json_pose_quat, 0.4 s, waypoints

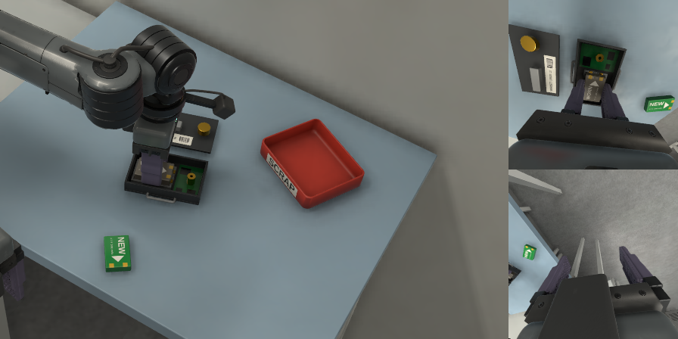R 386 68 148, 0 0 -100, 0 -100 0, 94. L 304 434 27, 0 0 -100, 53 -85 0, 33. Base. Camera 835 -160 975, -34 56 -76, 75 64 13
{"right": {"position": [0.386, 0.068, 0.148], "rotation": [0.000, 1.000, 0.000, 0.000], "gripper": 0.094}, "left": {"position": [0.304, 0.434, 0.027], "rotation": [0.000, 0.961, 0.277, 0.002], "gripper": 0.033}, "base": [0.000, 0.000, 0.000]}

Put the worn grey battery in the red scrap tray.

{"right": {"position": [0.386, 0.069, 0.148]}, "left": {"position": [0.332, 0.471, 0.060], "rotation": [0.002, 0.977, 0.214, -0.001], "gripper": 0.000}}
